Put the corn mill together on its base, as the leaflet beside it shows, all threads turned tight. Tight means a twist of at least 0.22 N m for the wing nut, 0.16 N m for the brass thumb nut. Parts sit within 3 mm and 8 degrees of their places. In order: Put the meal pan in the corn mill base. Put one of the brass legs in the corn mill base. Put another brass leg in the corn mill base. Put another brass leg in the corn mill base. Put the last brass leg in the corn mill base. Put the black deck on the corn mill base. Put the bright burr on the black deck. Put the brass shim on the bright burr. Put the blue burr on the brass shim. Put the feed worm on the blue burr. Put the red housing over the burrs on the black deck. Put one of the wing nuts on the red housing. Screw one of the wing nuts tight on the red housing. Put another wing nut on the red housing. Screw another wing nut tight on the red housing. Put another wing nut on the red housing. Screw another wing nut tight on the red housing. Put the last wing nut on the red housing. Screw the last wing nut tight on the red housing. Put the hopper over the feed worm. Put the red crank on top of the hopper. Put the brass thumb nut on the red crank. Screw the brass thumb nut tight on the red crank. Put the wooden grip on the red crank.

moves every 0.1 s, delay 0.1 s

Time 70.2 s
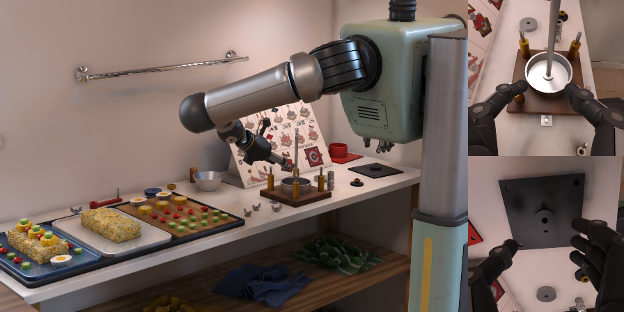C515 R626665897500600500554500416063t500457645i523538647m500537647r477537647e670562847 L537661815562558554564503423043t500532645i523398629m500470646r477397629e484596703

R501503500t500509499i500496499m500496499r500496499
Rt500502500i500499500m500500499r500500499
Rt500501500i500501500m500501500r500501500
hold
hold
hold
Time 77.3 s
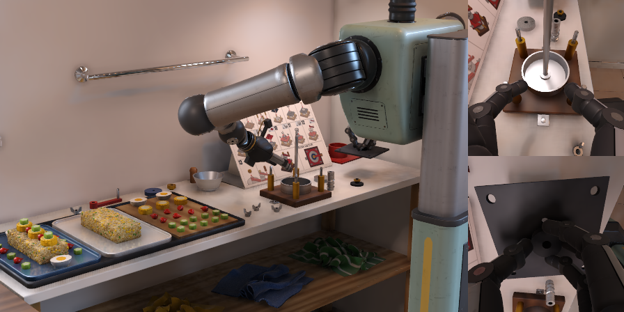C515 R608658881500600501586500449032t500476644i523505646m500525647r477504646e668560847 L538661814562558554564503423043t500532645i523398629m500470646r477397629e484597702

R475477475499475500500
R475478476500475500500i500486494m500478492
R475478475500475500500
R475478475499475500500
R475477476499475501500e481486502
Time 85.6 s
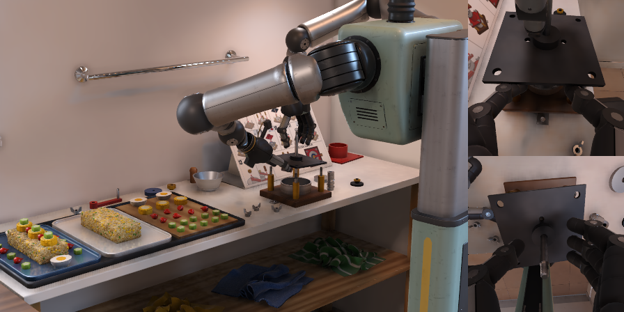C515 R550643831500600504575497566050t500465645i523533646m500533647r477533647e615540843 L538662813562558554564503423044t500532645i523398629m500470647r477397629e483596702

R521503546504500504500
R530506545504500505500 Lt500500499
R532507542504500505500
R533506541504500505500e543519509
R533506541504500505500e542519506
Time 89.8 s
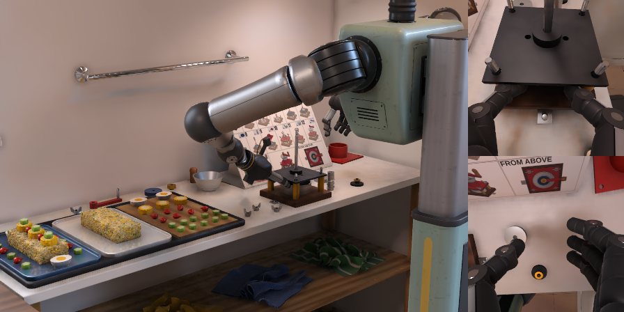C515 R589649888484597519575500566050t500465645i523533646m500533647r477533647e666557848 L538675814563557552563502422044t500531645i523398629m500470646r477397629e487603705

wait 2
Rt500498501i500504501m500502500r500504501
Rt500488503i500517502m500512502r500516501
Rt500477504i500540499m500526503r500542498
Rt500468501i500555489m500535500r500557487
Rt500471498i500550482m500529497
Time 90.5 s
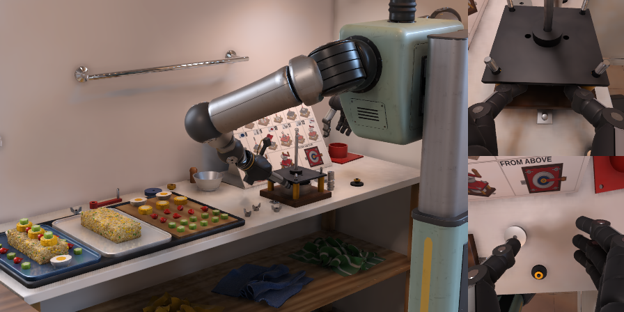C515 R589649888484597519575500566072t500455648i523551649m500545649r477551649e666557848 L538675814563557552562502422043t500531645i523398629m500470646r477397629e487603705

Ri500527487r500527487
Rt500488497i500515489r500515490
hold
Rr500504496
R498501496501500502500t500502499m500497500 L494496494499504502500t500504500m500496500
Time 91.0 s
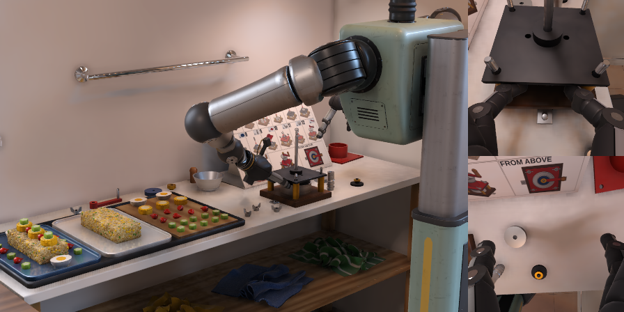C515 R589649888484597519575500566126t500425646i523601630m500574647r477602630e666557848 L538675814563557552562502422043t500531645i523398629m500470646r477397629e487603705

R495506490503499503500t500506499m500493500 L482490486497510505500t500507500m500493500
R494511486505498504500t500509499m500490500 L471485480495517508500t500510500m500490500
R492514483507498506500t500510500m500490500 L465483475493525512500t500512500m500489500e497448530
R491516482508497507500t500509500m500490500 L463480475493530516500t500510500m500491500e504440543
R491518480510496509500t500508500m500489500 L462479475494533518500m500494500e513439547
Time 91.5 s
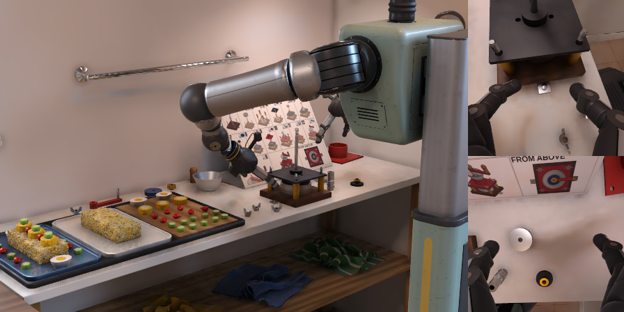C515 R585654883477594526574500567111t500434645i523602629m500563647r477598633e670560847 L527671805566568532541503409061t500540645i523398629m500461646r477397629e484588712

R491517479510496510500t500507500m500489500 L464480475496534519500e520443544
R492515480508497509500t500506500m500489500 L465480475499534520500
R492512484507497507500t500506500m500496500 L467480474501533520500
R493511485506497505500t500507499m500496500 L465481472503533520500
R494509487504498504500t500508499m500497500 L464482471505531518500e503466496
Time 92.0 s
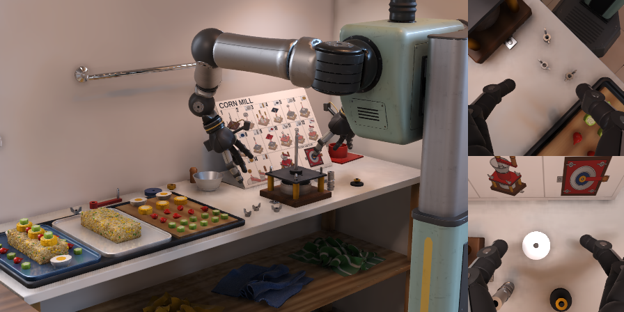C515 R580663874462584538570499572087t500444646i523602629m500548647r477598633e676566845 L507660792545589493480502402073t500546645i523398629m500455646r477397629e491559729

R496507490503499503500t500500499m500495500 L466483471505527514500e494479485
R497504493502499503500t500511500i500496503m500477497r500502498e500507500 L470485475505522511500e491484481
R498502496t500499500i500500499m500499500r500505496e501506500 L478489481504514507500e494487485
Rt500503500i500501499 L487493488502507504500e497494492
R500499499t500502500m500509501 L495496495e499501499
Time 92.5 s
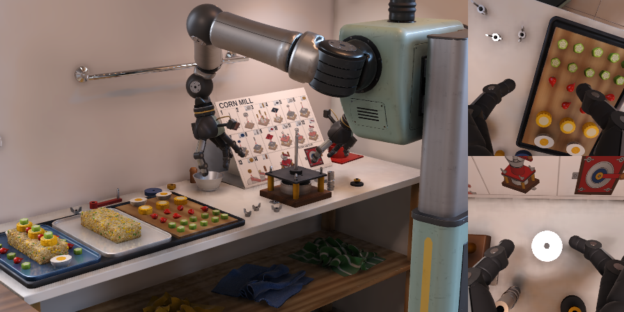C515 R578667870456580541568499573064t500452645i523600631m500534646r477598634e677570844 L489652778517598488438501421073t500546645i523398629m500455646r477397629e488545720

Rt500502500m500505500 L499499498500501500500
L500500499
hold
hold
hold
hold
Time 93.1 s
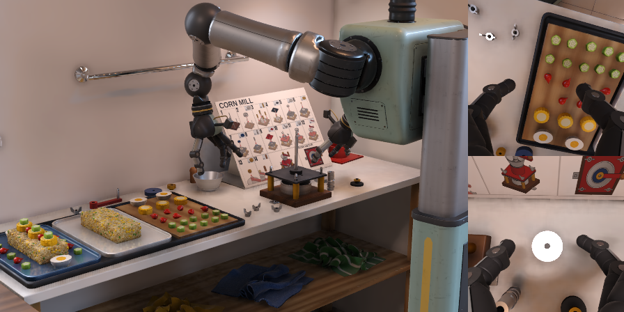C515 R578667870456580541568500573074t500453645i523603629m500545647r477602630e677570844 L488651777516598488436501423073t500546645i523398629m500455646r477397629e488545719

hold
R500512499
R500526499
R500531498
R500528498501500500500
R500523498
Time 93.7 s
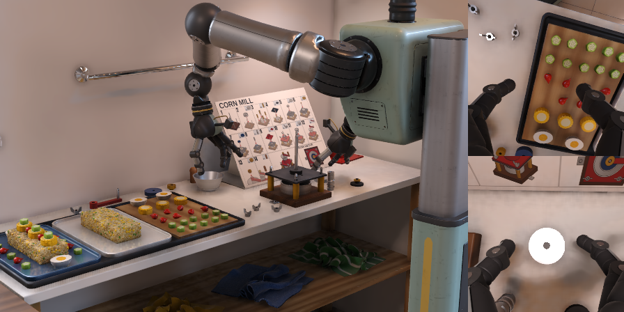C515 R578676870456580541568500573074t500453645i523603629m500545647r477602630e673573846 L488651778516598488436500423073t500546645i523398629m500455646r477397629e488545719

R501517499
R501508499
hold
R500500498
hold
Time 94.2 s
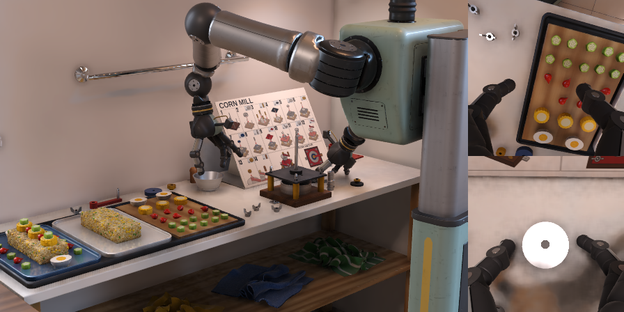C515 R578684870456580541568499573074t500453645i523603629m500545647r477602630e669576847 L488651778516598488436501423073t500546645i523398629m500455646r477397629e488545719

Rt500501500m500498500
R500499499t500505500m500495500
R500498499
Rm500495500
R500498499t500505500m500495500
Rt500505500m500495500
Rt500505500m500495500
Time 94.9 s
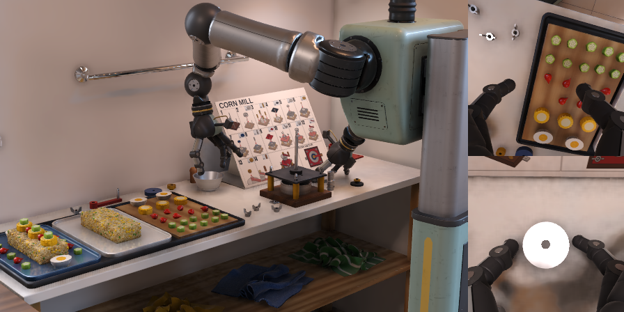C515 R578684870456580541568499573063t500458645i523603629m500539647r477602630e669576847 L488651778516598488436500423073t500546645i523398629m500455646r477397629e488545719

Rt500505500m500495500
Rt500505500m500495500
Rt500505500m500499500
Rt500501500m500498500
Rt500506499i500498502m500489498r500499500
Rt500512497i500494505m500480495r500496503
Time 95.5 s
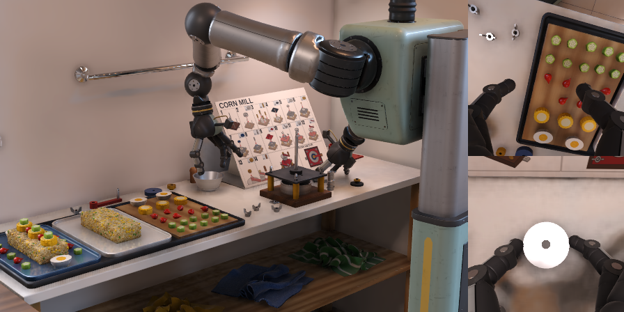C515 R578684870456580542568499573053t500464645i523603629m500535647r477602630e669576847 L488651778516598488436501423073t500546645i523398629m500455646r477397629e488545719

Rt500516496i500494505m500475493r500494505
Ri500494505r500494504
R501496498t500516496i500494505m500475493r500496503 L499499499500502500500
R500484498t500516497i500493505r500496503 L495499505500515500500e509502516
R499469499i500493505r500498502 L491499512500528500500e516505528
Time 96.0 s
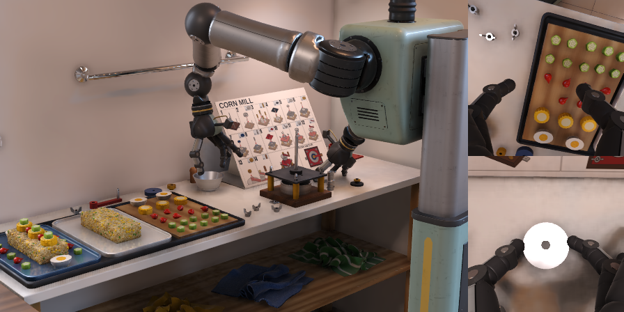C515 R578684870457580542568499573050t500465645i523595635m500533646r477592638e669576847 L488651778515598487435500424073t500546645i523398629m500455646r477397629e488545720

R498457497i500493504 L490500513499535500500
R497450493i500493504r500499500 L491500511499536500500e520504528
R494448488 L492499510500537501500e518503523
R491449483i500494503r500497502 L492499508500537501500e515503518
R488451480i500495503r500494503 L492499507500537501500e514503517
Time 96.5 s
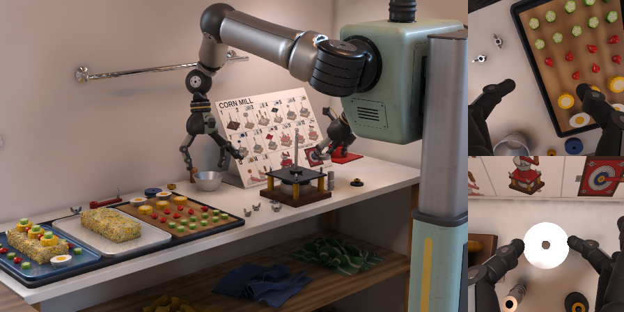C515 R576661867456580541568499573050t500465645i523585642m500533646r477588640e677569844 L482651785505598480403500477073t500546645i523398629m500455646r477397629e497546733

R486454478500499500500 L493500507499536500500e511505513
R485455475i500497501r500497501 L494500508499537500500e508504509
R485457473i500499500r500497502 L494500507500537501500e505501506
R482462468i500499500r500496502 L494499506500536501500e502501502
R479468463i500498500e455472509 L494499506500536501500e499501500
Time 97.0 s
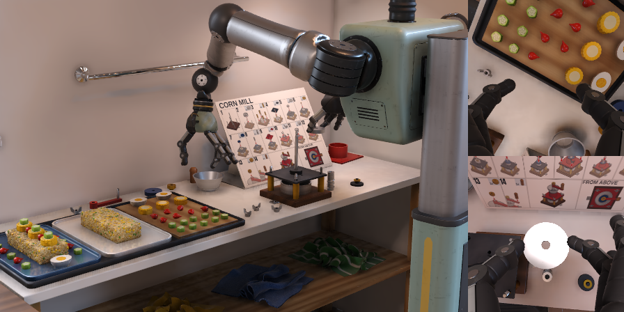C515 R569637855455580541567500574050t500465645i523579645m500533646r477582643e671560846 L478652790490597480411500546073t500546645i523398629m500455646r477397629e502546738

R475477458r500499500e445471508 L494499506500537501500e496502497
R474487456500499500500r500499500e438473504 L493499506500537501500e493503494
R477495458e438472498 L492499506500537501500e491503492
R481501464t500516496m500477493r500499500e445475493 L492499507500537501500e489504490
R486504473t500513497m500488497e457480491 L493499507500537501500e488506489
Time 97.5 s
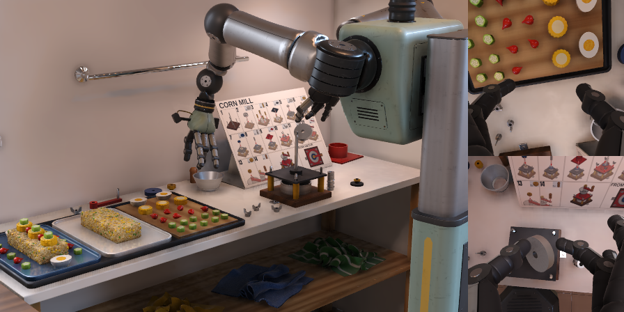C515 R556627832455579540566500575016t500478643i523577645m500511641r477578645e636542848 L473651795478597492468500595073t500546645i523398629m500455646r477397629e497547733

R492504483t500495503i500526484m500511507r500524484e472484492 L492499507500535501500
R497501492t500495504m500511507r500525484e488492496 L495498505501522501500
Rt500498503m500506505e497499499
Rm500498501 L502500499500501500500
Rt500504500
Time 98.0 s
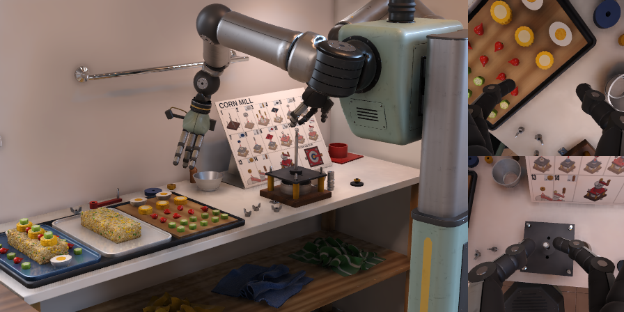C515 R553628826455580540567500575020t500478644i523601631m500516646r477601631e628537845 L470651798475597502509500600073t500546645i523398629m500455646r477397629e494546730

Rt500504500m500496500
Rt500504500m500496500
Rt500504500m500496500
Rt500504500m500496500
Rt500504500m500496500
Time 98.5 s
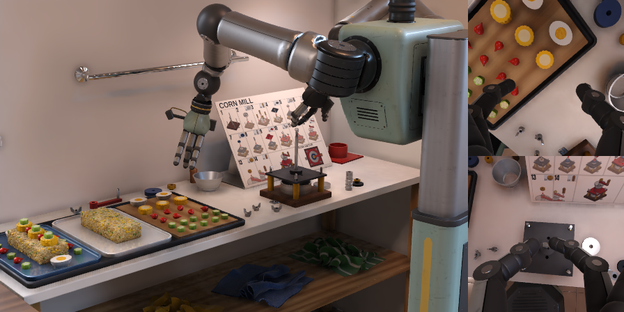C515 R553628826455580540566500575009t500484645i523603629m500510646r477603629e628537845 L470652798475597502509500600073t500546645i523398629m500455646r477397629e495546730

Rt500504500m500496500
Rt500504500m500496500
R502498500500501499500t500499500m500505500
R509494509496503496500t500495500m500510500
R516491519492506491500t500491500m500513500
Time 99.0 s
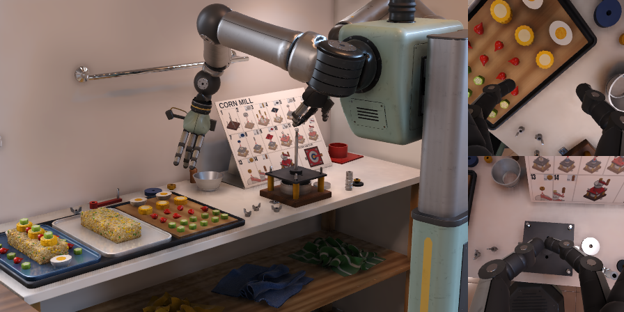C515 R553628826456580540567500574000t500488645i523603629m500506646r477603629e628537845 L470652798475597502509500600073t500546645i523398629m500455646r477397629e495546730

R523496528486510486500t500489500m500513500
R526506532480512482500t500488500m500512500
R523518530476514480500t500487500m500512500
R518528524474515480500t500487500m500512500e489513504
R512533518474515482500t500487500m500512500e477516504
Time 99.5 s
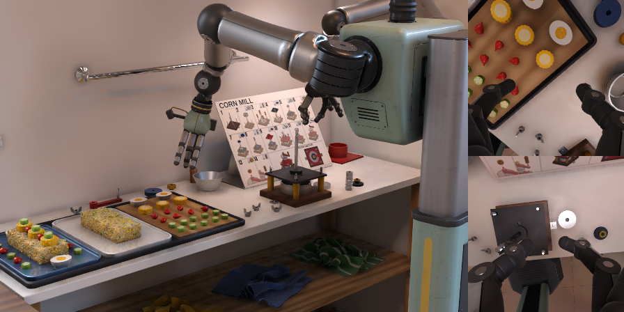C515 R565631841486597518580500560032t500475645i523603629m500525646r477603629e642540848 L471651798475597502509500600073t500546645i523398629m500455646r477397629e495546730

R510536515473515484500t500488500m500512500e469522504
R511540514472515486500t500490500m500510500e462527502
R511543514473515487500t500493500e456529499
R510542513477513490500e452532495
R507537511482510494500
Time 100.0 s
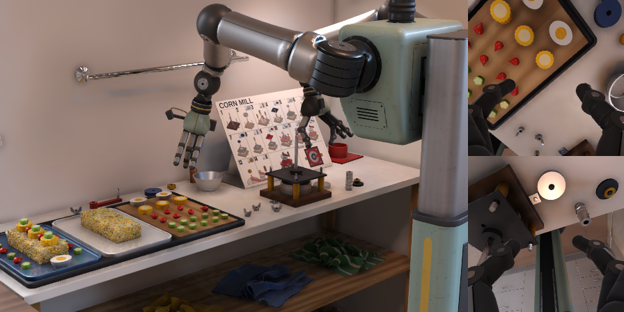C515 R572652849514593466593499536064t500459645i523603629m500540646r477603629e625552849 L470652798475597502509500600073t500546645i523398629m500455646r477397629e495546730

R504528506490506497500
R502519501496503499500
R501509499
R501503499
hold
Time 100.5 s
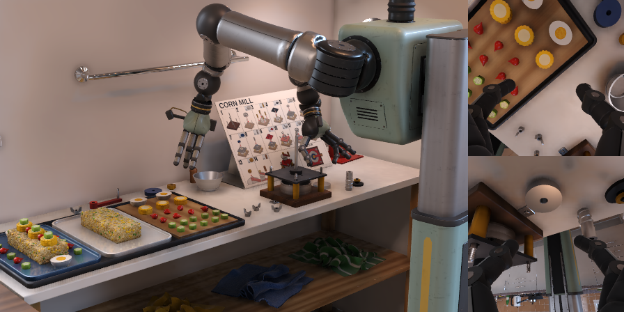C515 R574666853515584447597499526066t500457645i523603629m500541646r477603629e612565846 L470652798475597502509500600073t500546645i523398629m500455646r477397629e494546730

hold
hold
R501512498
R501526498
R501531498
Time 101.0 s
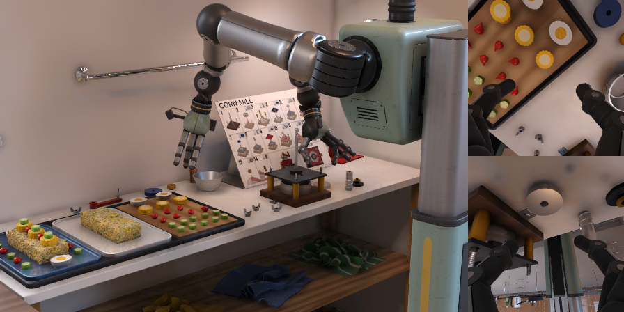C515 R574669853515584448597499526066t500457645i523603629m500541646r477603629e612567846 L470651798475597502509500600073t500546645i523398629m500455646r477397629e495546730

R501530498
R501524498
R501516498
R500507498
R501503498
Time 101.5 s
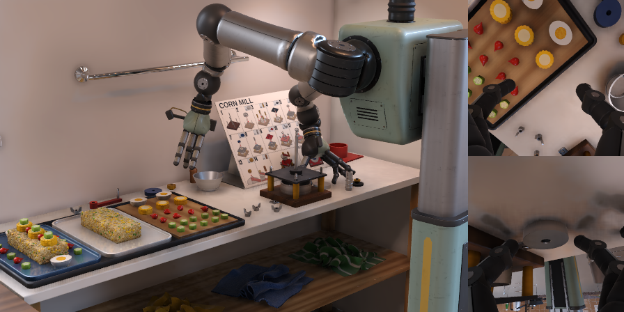C515 R574684853515584448596499526066t500457645i523603629m500541646r477603629e607577844 L470652798475597502509500600073t500546645i523398629m500455646r477397629e495546730

hold
hold
hold
R501500498t500503500m500496500
R501499498t500505500m500495500
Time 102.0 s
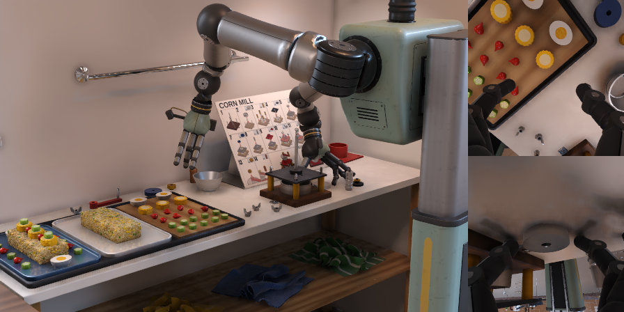C515 R574684853514584447596500526066t500458645i523603629m500541646r477603629e607578843 L470651798475597502509500600073t500546645i523398629m500455646r477397629e495546730

Rm500495500
Rt500505500m500495500
Rt500505500m500495500
Rt500505500m500495500
Rt500505500m500500501
Rt500505500m500501500
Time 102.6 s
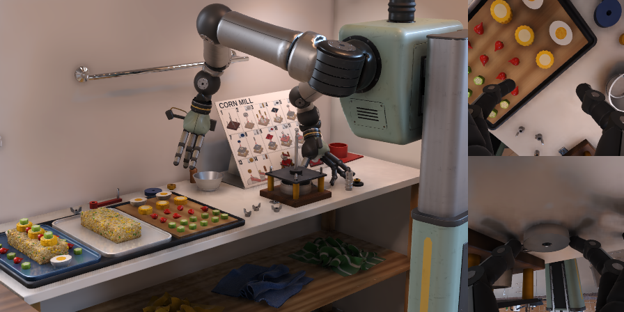C515 R574684853515584448596500526055t500461645i523603629m500534647r477603629e607578844 L470651798475597502509500600073t500546645i523398629m500455646r477397629e495546730

Rt500505500
Rt500505500
Rt500505500
Rt500505500
Rt500505500
Rt500502500m500497500
Rt500506499i500497503m500489498r500497503
R502500498500500500500t500512498i500494505m500481496r500494505
R502500498500500502500t500516496i500494505m500477494
Ri500494505m500479495r500494505
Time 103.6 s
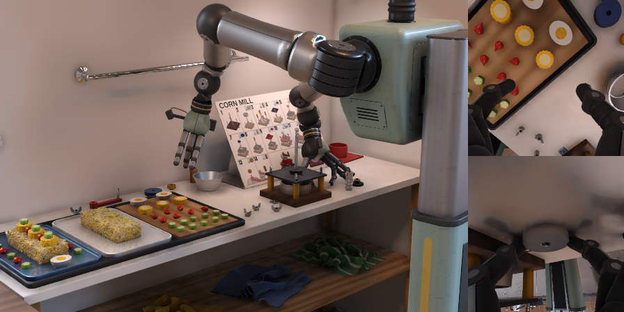C515 R574684853514584447597500526049t500466645i523600631m500532646r477600631e607578844 L470652798475597502509500600073t500546645i523398629m500455646r477397629e495546730

Rt500518495i500494505m500478494r500494505
R502499498500500500500t500518496i500494505r500493505
Rt500517496i500494505r500494504
Ri500494505r500496503
R501494501502501501500r500495503
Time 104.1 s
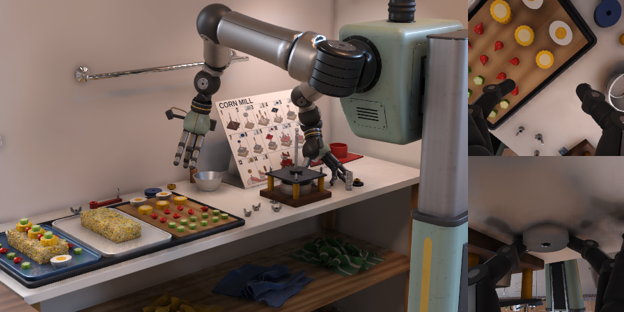C515 R574684853513584448596501526047t500467645i523595636m500532646r477590639e609577844 L470652798475597502509500600073t500546645i523398629m500455646r477397629e495546730

R502486505505501502500
R504482509511502503500i500496503m500477494r500498501
R507484512517504504500i500496503r500498501
R508487512519504505500
R507490512520504505500i500500499r500497501
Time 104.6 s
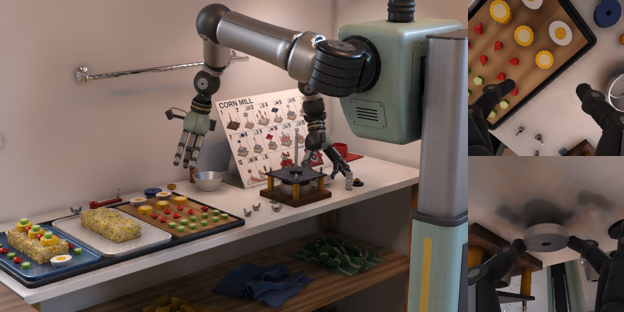C515 R576679857508592462597501523047t500467645i523589640m500532646r477586642e623569849 L470652798475597502509500600073t500546645i523398629m500455646r477397629e494546730

R505492511520504504500
R505494510520505503500r500497501
R505495509521505503500r500496502
R506497508521504503500e518505500
R507497508521504503500e516509501
